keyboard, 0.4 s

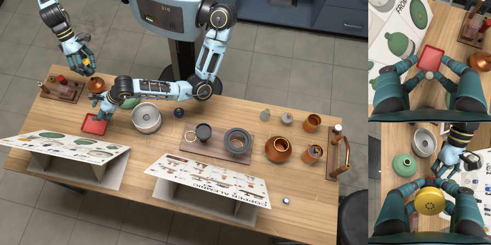R -429 954 636, 32 82 -47, -17 -44 -88, 17, tips 19 -16 130, 19 17 130, -19 17 130, -19 -16 130. L -410 1076 506, -65 75 -8, -13 -1 99, 42, tips 19 29 131, 19 -29 131, -19 -17 131, -19 17 131. Base. Camera 1214, -5 92 39, 100 5 0

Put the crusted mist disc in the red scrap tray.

R> x14 thumb -1 0 0 L> a39 f42 s3
